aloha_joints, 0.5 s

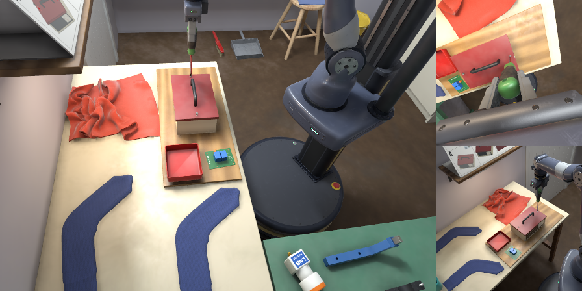R joints 43 31 74 0 73 -15, 417 -327 281, 2 -1 -100, -46 -89 0, 32. Torso joints 501. Base. Camera 857 418 843, -38 -47 -80, -83 55 8
[0.744, 0.544, 1.298, 0.003, 1.277, -0.267, 0.29, 0.501, 0.000, 0.000, 0.000]

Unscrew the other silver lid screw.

[0.745, 0.534, 1.320, 0.003, 1.261, -1.411, 0.01, 0.501, 0.000, 0.000, 0.000]
